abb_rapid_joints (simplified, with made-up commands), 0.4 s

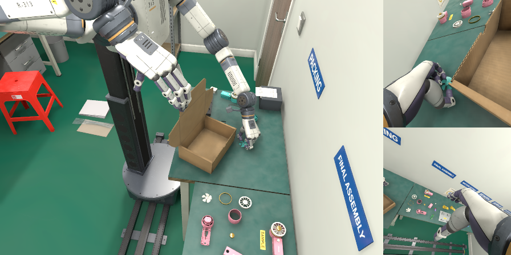R joints 43 123 -25 114 116 -63 9, 378 -472 608, 0 0 -100, 100 0 0, 96, tips 15 -12 123, 21 106 124, 4 106 125, -13 107 122, -28 104 102. L joints 41 9 -75 47 71 -27 -17, 551 -27 -4, -13 -13 -98, -70 71 0, 18, tips 17 -23 106, 18 -68 108, 6 -44 69, -9 -40 61, -21 -40 55. Torso joints 896. Base. Camera 594 -854 965, -24 64 -73, 93 36 1
T_ROB_R: MoveAbsJ [43.4,122.8,-24.8,114.5,115.7,-63.3,9.1], v10, fine, tool0;
T_ROB_R: g_MoveTo 96.0;
T_ROB_R: Set_thumb [14.9,-12.0,123.1];
T_ROB_R: Set_index [21.1,105.6,124.2];
T_ROB_R: Set_middle [3.9,106.3,125.3];
T_ROB_R: Set_ring [-12.6,106.7,121.6];
T_ROB_R: Set_little [-28.2,104.4,102.2];
T_ROB_L: MoveAbsJ [41.1,8.6,-74.5,46.9,70.9,-27.4,-16.7], v10, fine, tool0;
T_ROB_L: g_MoveTo 17.8;
T_ROB_L: Set_thumb [17.3,-23.0,106.4];
T_ROB_L: Set_index [17.6,-67.8,107.6];
T_ROB_L: Set_middle [6.5,-43.9,69.3];
T_ROB_L: Set_ring [-9.5,-40.3,61.1];
T_ROB_L: Set_little [-21.1,-39.5,55.4];
Set_torso [895.7];
Set_base [0.0,0.0,0.0];

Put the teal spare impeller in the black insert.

T_ROB_R: MoveAbsJ [43.4,122.9,-24.6,114.5,115.8,-63.4,9.2], v10, fine, tool0;
T_ROB_L: MoveAbsJ [42.6,16.8,-77.5,61.4,63.5,-29.9,-3.5], v150, fine, tool0;
T_ROB_L: g_MoveTo 13.0;
T_ROB_L: Set_thumb [17.0,-24.5,105.9];
T_ROB_L: Set_index [18.0,-62.5,106.4];
T_ROB_L: Set_middle [6.5,-43.9,66.8];
T_ROB_L: Set_ring [-10.5,-41.3,59.6];
T_ROB_L: Set_little [-21.2,-40.9,53.9];
